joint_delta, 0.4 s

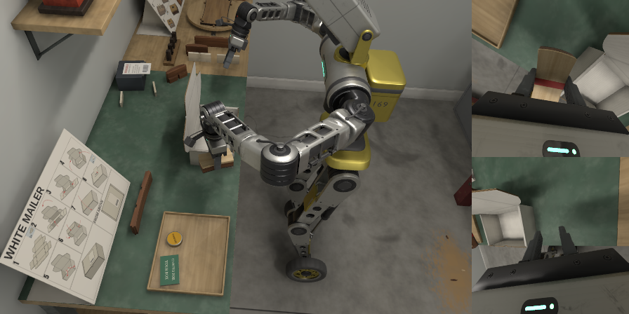R joints 45 66 -38 120 80 -80 42, 436 -246 181, 33 31 -89, 8 -95 -30, 34. L joints 102 47 -110 105 95 -77 78, 438 208 133, 0 0 -100, 39 -92 0, 52. Torso joints 473. Base. Camera 352 977 1082, 1 -64 -77, -100 -6 4

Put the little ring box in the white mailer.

R500500500500501500500500 L466329532405516504406496 B500500500
